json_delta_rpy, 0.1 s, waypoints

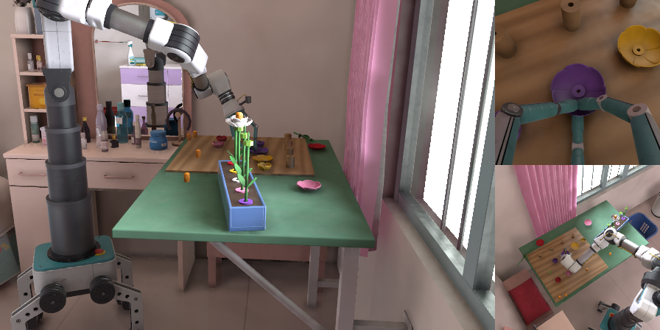R 675 -187 805, 34 -42 -84, -94 -21 -27, 2, tips 0 -5 199, 5 2 199, -10 6 200. Base. Camera 22 -1792 1253, 35 89 -28, 93 -36 2

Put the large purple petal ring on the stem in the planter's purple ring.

{"arm": {"position": {"x": -8.0, "y": -16.3, "z": 51.1}, "rotation": {"roll": -0.1, "pitch": -0.1, "yaw": 0.3}, "grip": 0.00, "thumb": {"thumb_x": 0.0, "thumb_y": 5.0, "thumb_z": -2.0}, "index": {"index_x": -6.9, "index_y": -2.9, "index_z": -2.8}, "middle": {"middle_x": 8.2, "middle_y": -4.9, "middle_z": -3.1}}, "base": {"forward": 0.0, "left": 0.3, "turn_left": 0.0}}
